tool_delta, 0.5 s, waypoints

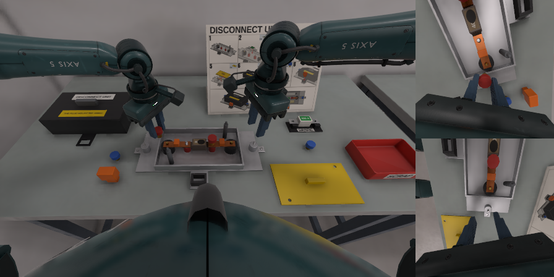R 131 339 328, 1 100 -1, -30 1 95, 38. L -147 373 346, 0 100 1, -50 1 -87, 26. Base. Head 0 50. Camera 458, 0 77 64, 100 0 0

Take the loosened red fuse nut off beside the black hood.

R601541524499500503500 L390548534499500582491 B501500500
